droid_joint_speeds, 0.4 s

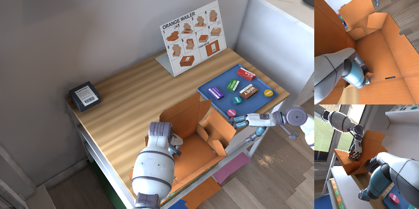R joints 13 37 -1 112 79 -51 -34, 590 -243 879, 22 43 -88, 70 56 45, 82, tips 21 7 153, 30 109 155, 6 109 154. L joints 70 29 -64 82 67 -75 -32, 716 73 821, -6 30 -95, -22 92 31, 0, tips 23 -41 153, 30 -59 153, 6 -59 151. Torso joints 518. Base. Camera 275 486 1996, 48 -37 -79, -60 -80 1

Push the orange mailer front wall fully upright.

[-0.20, -0.53, 0.01, 0.43, -1.24, 0.10, 1.14, 0.30, 0.000, 0.000, 0.000, 0.000, 0.000, 0.000, 0.000, 0.000, 0.000, 0.00, 0.00, 0.00, 0.00, 0.00, 0.00, 0.00, 1.00, 0.000, 0.000, 0.000, 0.000, 0.000, 0.000, 0.000, 0.000, 0.000, 0.001, 0.000, 0.000, 0.000]
